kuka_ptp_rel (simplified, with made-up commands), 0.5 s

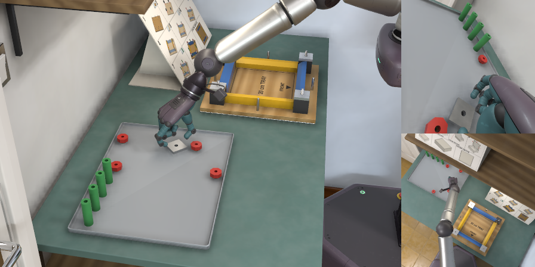R joints -34 75 -15 48 45 27 -43, 697 383 822, 0 0 -100, 74 67 0, 35, tips 15 13 110, 16 81 111, 6 43 75, -10 41 66, -22 39 59. Torso joints 703. Base. Camera 414 1660 1755, 14 -81 -57, -99 -17 0

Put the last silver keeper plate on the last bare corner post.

PTP_REL {A1 0.40, A2 1.96, A3 0.83, A4 -1.06, A5 0.03, A6 -1.07, A7 -0.52}
GRIP(34.8)
